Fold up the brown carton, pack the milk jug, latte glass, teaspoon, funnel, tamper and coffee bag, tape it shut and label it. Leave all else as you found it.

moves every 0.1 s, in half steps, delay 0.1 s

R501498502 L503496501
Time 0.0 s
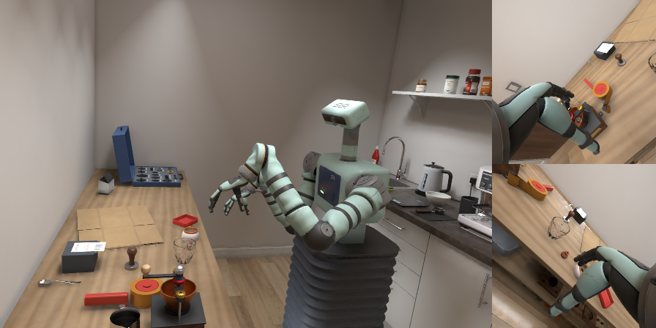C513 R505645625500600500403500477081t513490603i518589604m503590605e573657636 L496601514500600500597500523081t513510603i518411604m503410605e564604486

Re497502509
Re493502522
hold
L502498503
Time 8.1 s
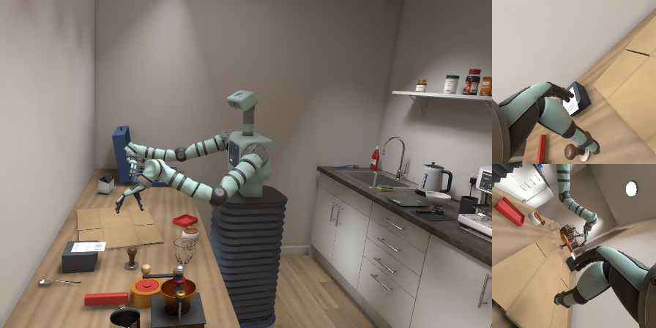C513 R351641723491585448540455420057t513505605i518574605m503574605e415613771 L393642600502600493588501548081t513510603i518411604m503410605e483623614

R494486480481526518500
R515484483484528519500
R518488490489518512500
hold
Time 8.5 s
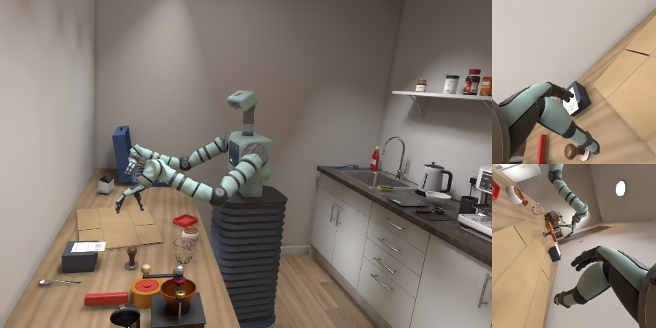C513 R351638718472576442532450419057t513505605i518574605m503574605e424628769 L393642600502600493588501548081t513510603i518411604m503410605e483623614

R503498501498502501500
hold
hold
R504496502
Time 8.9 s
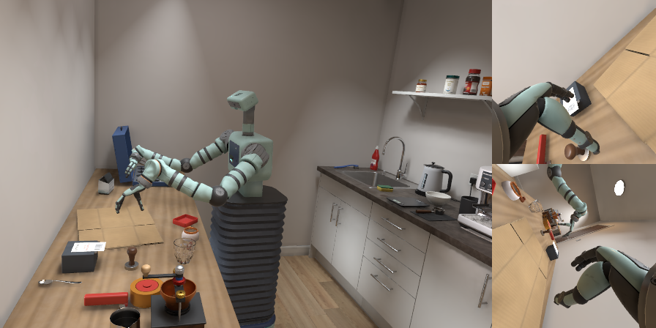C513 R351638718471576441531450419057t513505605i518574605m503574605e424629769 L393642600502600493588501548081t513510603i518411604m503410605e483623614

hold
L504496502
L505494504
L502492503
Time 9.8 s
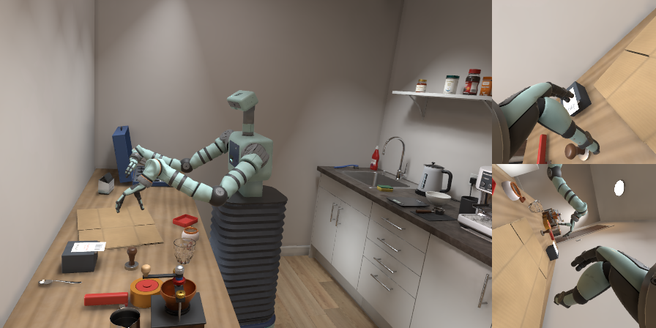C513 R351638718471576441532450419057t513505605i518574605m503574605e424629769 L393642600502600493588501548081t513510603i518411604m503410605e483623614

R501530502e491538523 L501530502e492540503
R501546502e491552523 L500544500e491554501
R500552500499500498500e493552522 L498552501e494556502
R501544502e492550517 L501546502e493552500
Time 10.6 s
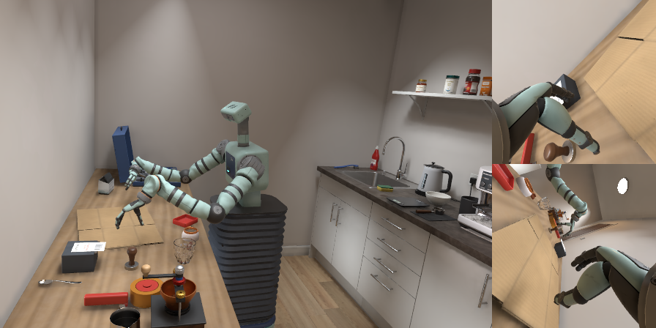C513 R351658718472576442531450419057t513505605i518574605m503574605e422652778 L393662600503600493588501548081t513510603i518411604m503410605e481645614

R501534502e491548518 L501534502e491550497
R503530501e489546522 L503532501e491550497
R504520502e487544523 L504520502e488546496
R504506502498500501500e487528523 Le488532496
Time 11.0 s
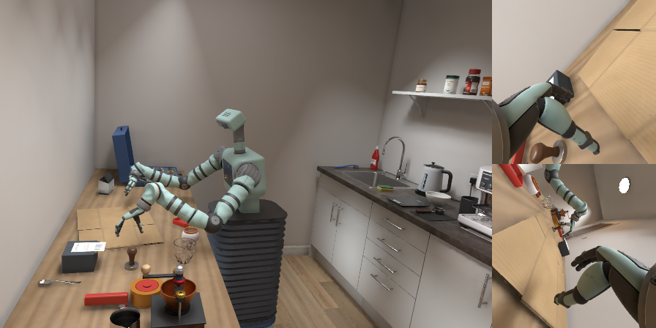C513 R351665718472576442531450419057t513505605i518574605m503574605e421660781 L393669600503600493588501548081t513510603i518411604m503410605e480654613

R503496501e491506516 L503494501
Re497494502
R506496501 L506496501501500502500
hold
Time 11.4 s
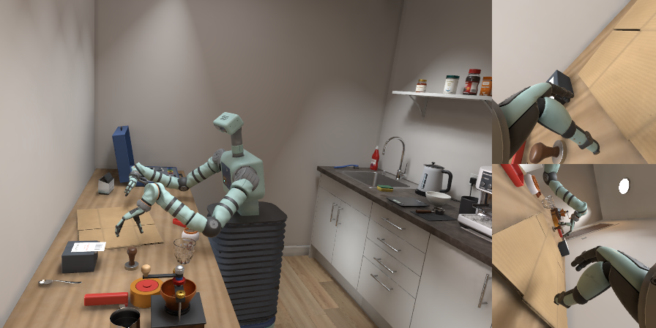C513 R351665718471576442531450419057t513505605i518574605m503574605e419664785 L393668600502600493588502548081t513510603i518411604m503410605e479658612

hold
Le504482485
L499498503e515454458
Le519434446
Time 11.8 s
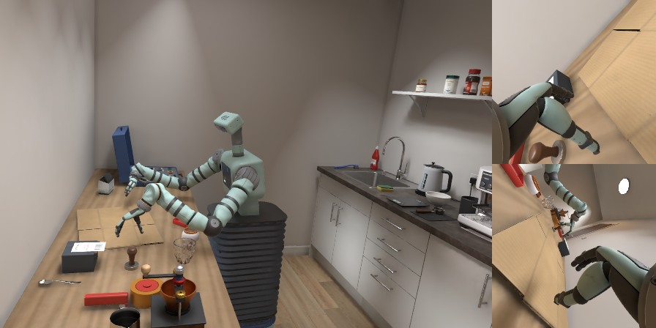C513 R351665718471576442531450419057t513505605i518574605m503574605e419663785 L393669601502600493588502548081t513510603i518411604m503410605e481653608

L503498501500500500500e515428448
Le511424456
Le508422466
Le505422475
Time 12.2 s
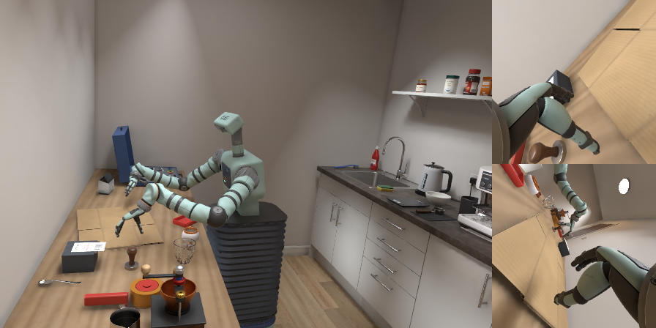C513 R351665718471576442531450419057t513505605i518574605m503574605e419664785 L393669600502600492588502548081t513510603i518411604m503410605e485637597

Le502428482
Le497428488
L503498501e495442493
Le494472499
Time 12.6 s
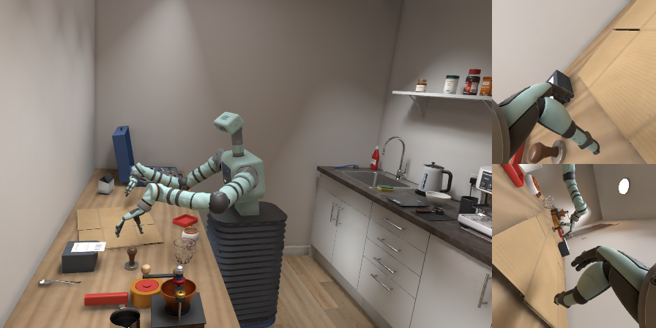C513 R351665718471576442531450419057t513505605i518574605m503574605e419664785 L393669600502600493588502548081t513510603i518411604m503410605e485624594

hold
hold
R475514493 L499522506
R453532484499500503500 L495550511
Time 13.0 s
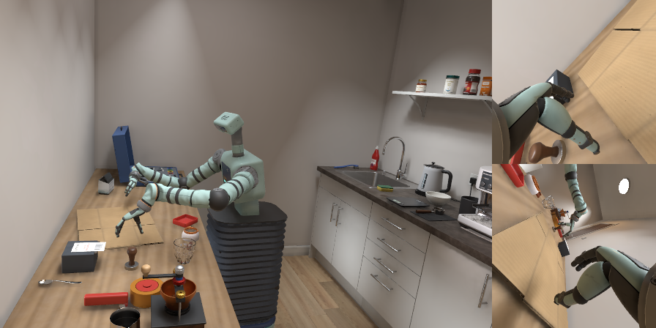C513 R349667718471576441531450419057t513505605i518574605m503574605e418662783 L393671601502600493588502548081t513510603i518411604m503410605e485621594

R458538481 L494556509
R471538483 L496550505
R487532487 L501538504
R498526494 L502528503
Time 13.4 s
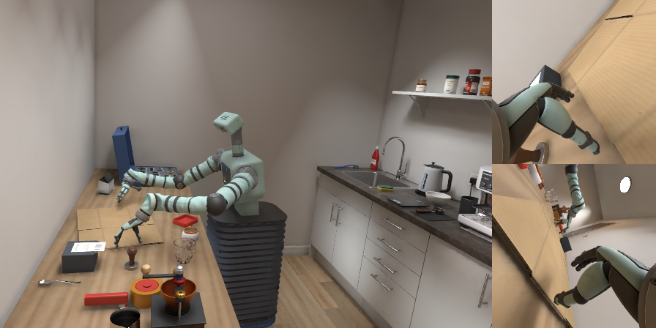C513 R342675713471575441532450420057t513505605i518574605m503574605e414658776 L391683602502600493588501548081t513510603i518411604m503410605e483627596

R505522497 L503522505
R503516498 L502518503
R502508499 L499508503
L501504502
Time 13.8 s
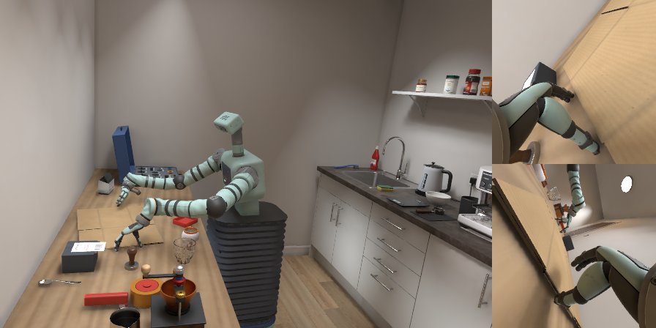C513 R342680713471575441532450420057t513505605i518574605m503574605e415658775 L391686602501600493588502548081t512511603i518411604m503411605e483630596

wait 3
R503496501
R502494503 Lm501499501
R501494502
Lt501499500m502499501
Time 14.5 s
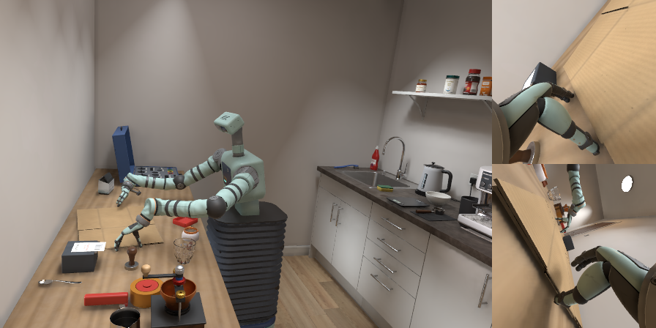C513 R342679713471575441532450420057t513505605i518574605m503574605e415658775 L391686602501600493588502548081t512511603i518411604m503411605e483630596

hold
hold
R504504495 L501506502
R508510490 L501510502t501499501
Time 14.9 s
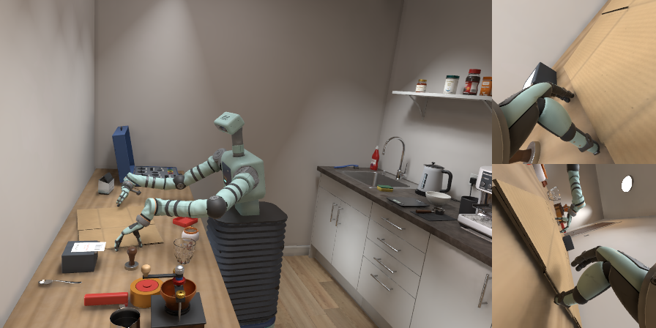C513 R342679713470575441532450420057t513505605i518574605m503574605e415659775 L391686602501600492588503548081t513511603i518411604m503411605e483630596

R509506484
R509500482
R510498479 Lm502499500
R510498479
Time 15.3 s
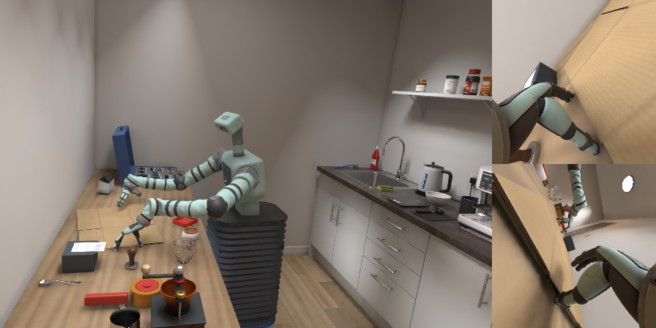C513 R344681710470575441532450420058t513504605i518574605m503574605e416660774 L391686602501600492588503548081t512511603i518411604m503411605e483630597

R510494479 Lt502499500
R510492479t501502500
R510488479t502506500
R511486478t503509500 Lt504498501
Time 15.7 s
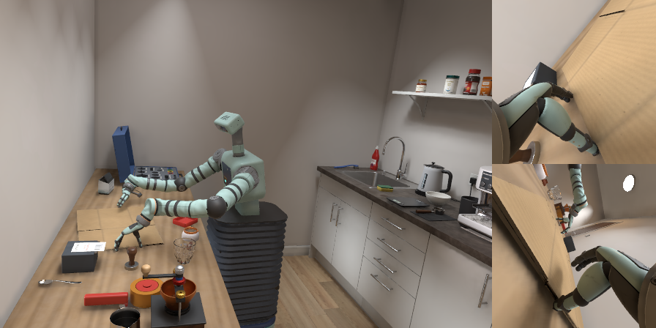C513 R346680706470576442532450419065t511497604i518574605m503574605e417661772 L392686602501600492588503548081t510511603i516411604m504411605e483630596

R511482478t503511500 Lt506498501
R511480478t504513500
R510476479t505515500 Lt510499501m499498501
R508472480t507517500 Lt512499501m499499501
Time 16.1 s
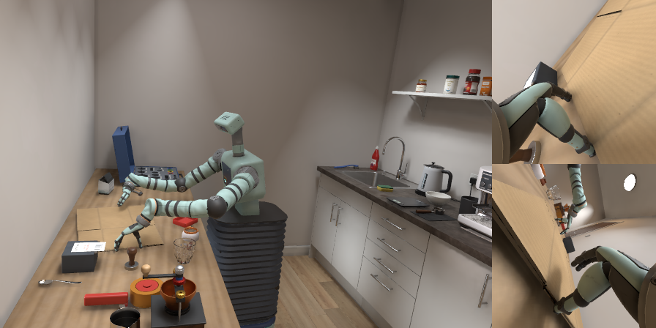C513 R347677703470576443531451419066t508496603i518574605m503574605e417662772 L392686602501600491588503548081t506510602i513410603m505410605e483630596

R508468480496498498500t508519500 Lt514498501i506501501
R508464483493498497500t509521500 Lt515498501i506502501
R508462483t510522499 Lt516497500i507502501m499500501
R508464483494496499500t510523499 Lt516497500i508503501m499501501
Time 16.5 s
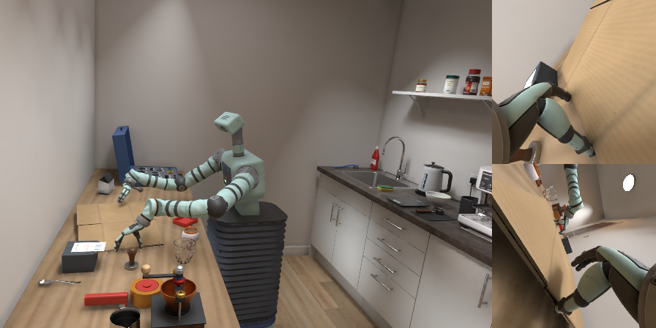C513 R347671703470576442531450419066t508496604i518574605m503574605e416661773 L392686601501600491588503548081t507510602i513410603m504409605e483630596

R507478485494496499500t511523498 L497508509
R505494487t511523498 Lt517498501i508503502m499502501
Rt512522498 Lt517497501i508503502
Lt517497501i509504502m499503501
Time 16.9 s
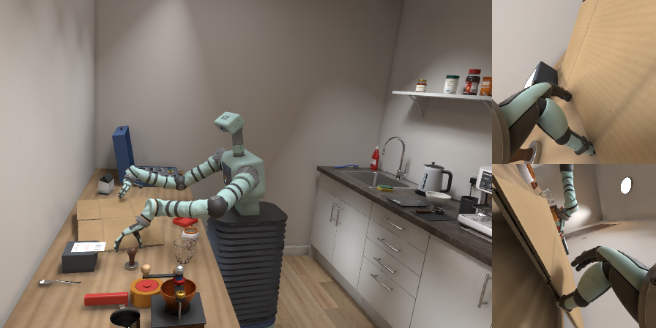C513 R348665702470575441533450420060t509502604i518574605m503574605e415659773 L392686601501600491588503548081t508510602i514410603m504408605e483630596

Rt513521497 Lt516497501
R506498484t513522497 Lt514497501i510504502
R505474487493498497500 L493504522506500498500t513497500m499504501
R503450491491496497500t514522497 L487500533510502500500t512497500
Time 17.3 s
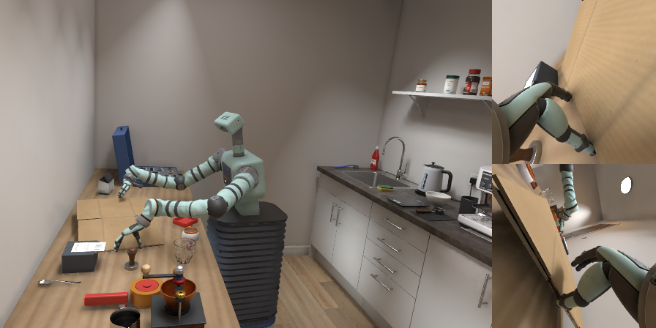C513 R348663702470575440533449420057t511505604i518574605m503574605e415658773 L392686601501600492587503549081t507509602i515410604m503409605e483630596

R498442501 L478496554519502506500t511498500i511504501
R493444515 L472492572527502511500t510498500m501504501
R490446521t512517498 L467492586532504515500t509498500i511505501m502504501
R491452523t512515499 L461492592535504515500i512504502
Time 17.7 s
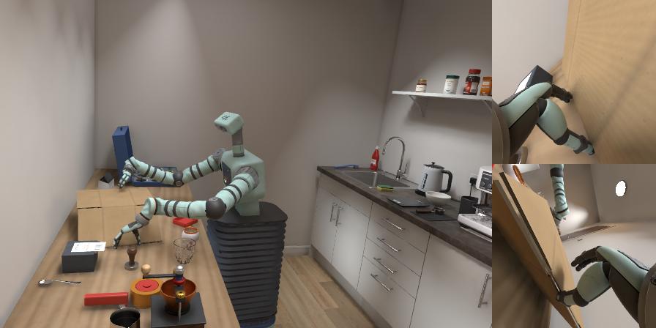C513 R346649706471574439533448421052t513510603i518574605m503574605e411652776 L386686612492599507587503549081t507508602i516411604m502412606e481632598

R492458517t511513499 L461494595536504517500
R493466515t511511500 L461496595537506518500m501501500e476526521
R492472513t512508500 L459498599537506518500t509499501i512506502
R491480511t511502501 L458498601536506517500t509500501i511507502m501500500
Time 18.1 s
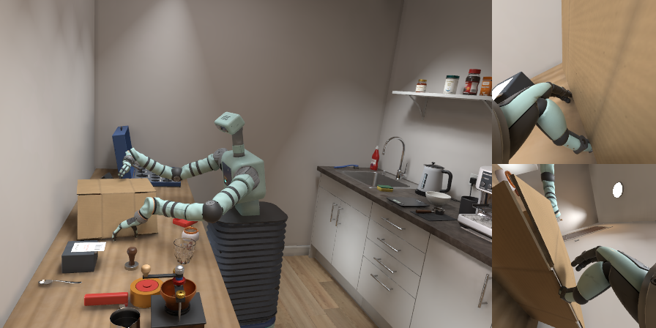C513 R344638711471574439534448422042t514520603i518574605m503574605e408646779 L378685630479593532587502550081t508506602i518409603m504412606e477638602

R491488508t511496502 L459498599534506518500i510508502
R495494503t510489503 L462498589534506518500i508508502m500499500
R505486494t503491501 L475498566534504518500t497502500i505503500
R516488477t501492500 L487498545534504518500t497504500i503500500
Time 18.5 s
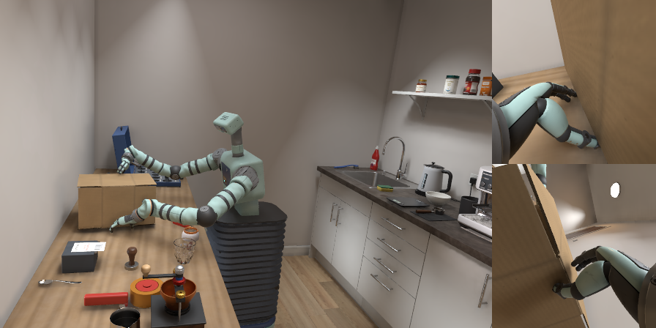C513 R342636712473573438533446422051t524511605i518574605m503574605e407645779 L369685648469578554588502548081t515507603i526416605m505410605e473647608

R525494459t499493500 L497494524534504518500t495503500i501499500
R529502446t497495500 L502492506534502518500t498502500i499499499m499501500
R530512441t496497500 L505490497534502518500t501501500i498498499m499500500
R530518441t494500500 L507488493533504516500i498497499
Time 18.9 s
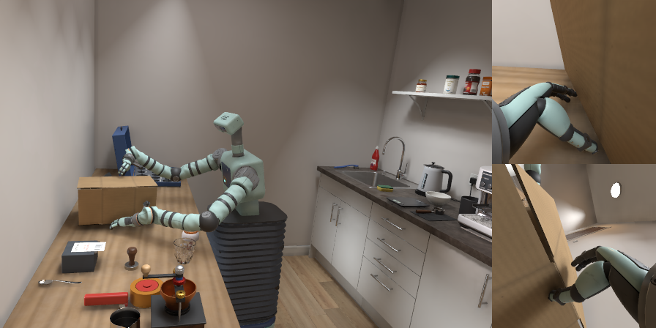C513 R348637701472573438533446422060t521502605i518574605m503574605e408648774 L368683651461557572588502547081t512510603i525415605m504411605e477651609

R527518448t493501500 L507488493532502515500i498499500m500499500e503486491
R524516457t492502500 L505488494527500515500i498502501e518544519
R515512473t494503500 L507490493517500510500i498503501e520562530
R509506489t496503500 Li498503501e510534518
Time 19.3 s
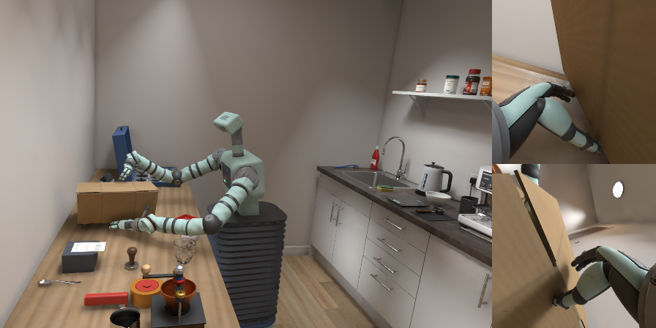C513 R353641691472573438533446422059t512503605i518574605m503574605e411651770 L369681649457538582589501546081t513510603i520414605m503410605e480657610

R500496507t498503500 L503496505497500499500i498503500
R493490522 L501500512489500495500i498503500
R486482539 L500500514479500490500i499503501
R479476551t501502500 L497498514470500489500i500504502
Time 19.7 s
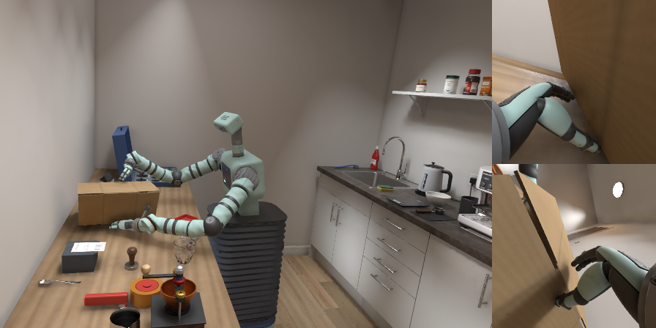C513 R351639695472573438533446422058t510504605i518574605m503574605e410650772 L368682650458546578589501546081t513510603i517417605m503410605e479656610

R476476557t501502500 L495488511467498494500i500505502
R474480561 L495476506467496501500i501503500
R474484561503502501500t501502500 L494462502468496510500i501500499
R478488556506502501500t502501500 L493450497468496517500i501497499
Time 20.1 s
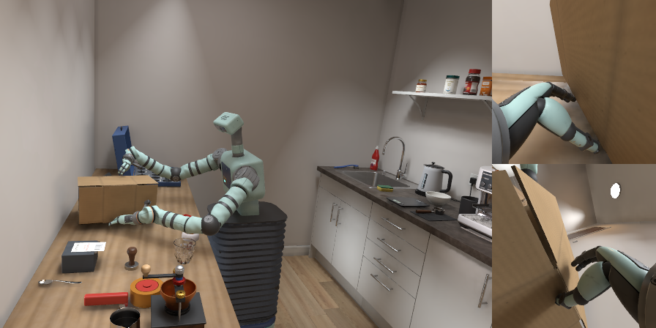C513 R344636708472573438533447422057t511505604i518574605m503574605e407645778 L367678650456564563587513547081t513510603i517421606m504410605e477656611

R483490543 L496438498473498524500i501496499
R490494528503502501500t501499500 L499428503479498529500i501494499
R496496515 L500420507483498531500i500493499
L500420507486500529500
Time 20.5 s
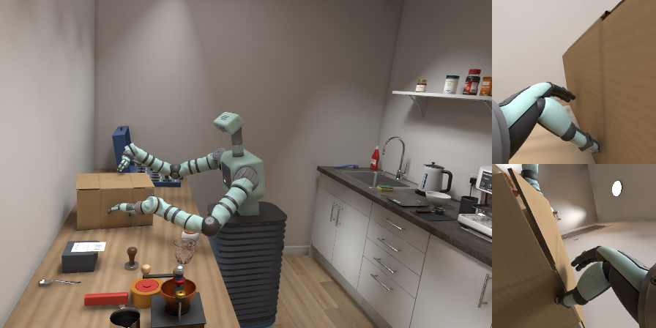C513 R341635715471575440532449421057t512505604i518574605m503574605e406643780 L365665650444565551582535545081t513510603i518415605m504410605e478657612

L501448504492502520500
hold
Rt501500500
hold
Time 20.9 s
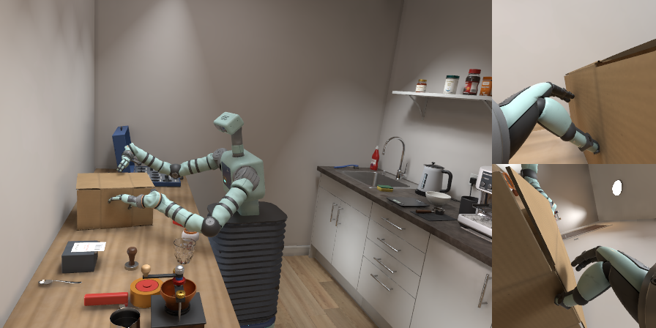C513 R341635715471575440532449420058t512504604i518574605m503574605e406642781 L365656650437561548578547542081t513510603i517413605m504410605e478658613

L504498502
hold
R504498499
hold
R504498499t501501500
hold
Rt501502500 Lt500501499
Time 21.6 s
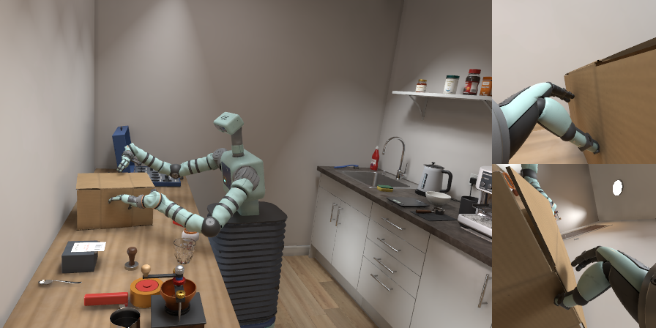C513 R341635715471575440532449420059t512503604i518574605m503574605e406643781 L365657650437561548578547542081t513510603i517413605m504410605e478658613

hold
hold
Lt501499500
Lt501498501
Lt501497501
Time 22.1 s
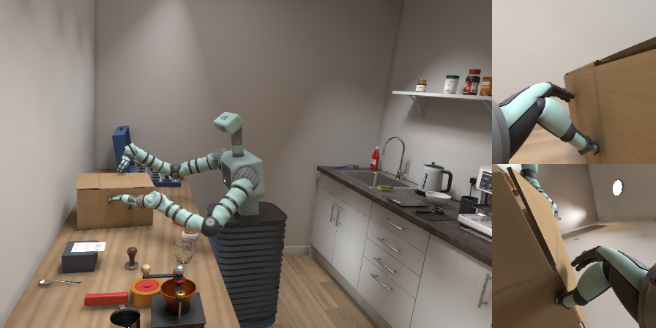C513 R341635715471575440532449420058t512504604i518574605m503574605e406643781 L365657650437561548578547542081t512510603i517413605m504410605e478658613

Rt501502501 Lt502496501
Lt502495501
Lt502495501
Lt502497501
Rt502502500
Lt503498500
hold
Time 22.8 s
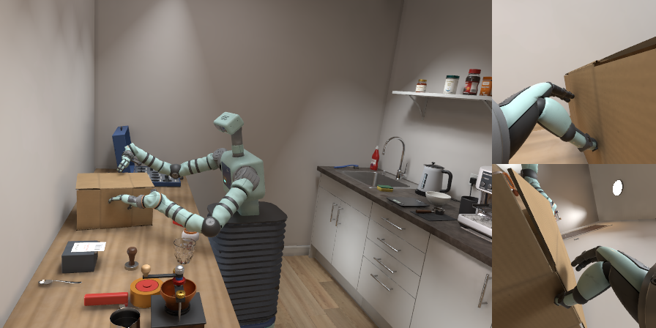C513 R341635715471575440532449420058t512504605i518574605m503574605e406643781 L365657650437561549578547542081t512507603i517413605m504410605e478658613

L501496502500498500500
Lt504499501
Rt502502500
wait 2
Lt505499500
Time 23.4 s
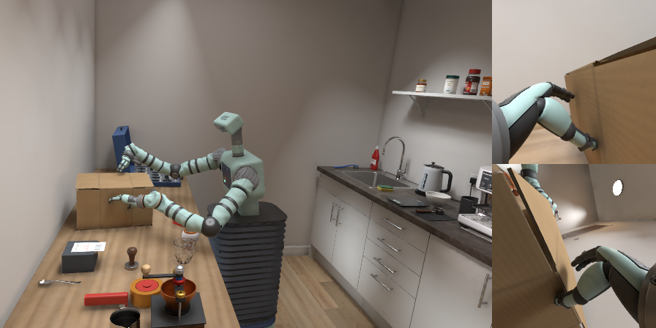C513 R341635715471575440532449420058t513504605i518574605m503574605e406643781 L365657650437561548578547542081t513506604i517413605m504410605e478659613

hold
Rt502503500
hold
hold
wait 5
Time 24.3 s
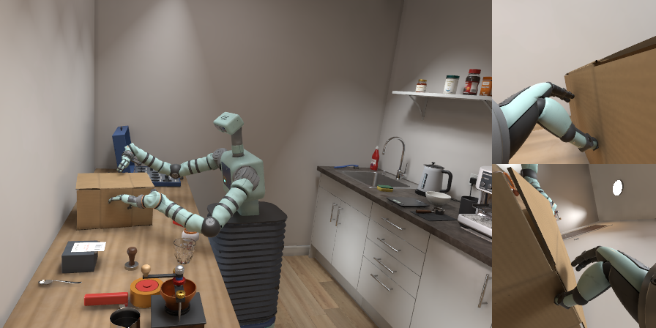C513 R341635715471575440532449420058t513504604i518574605m503574605e406643781 L365657650437561548578547542081t513507603i517413605m504410605e478659613

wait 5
R497496502495508489500t502496500i500505500m500505500
R491498504490518478500t502489500i500511500m500511500
R488498503487522475500t501484498i500511500m500514500
R488498503486522476500t501485497i500509499 Lt501500500
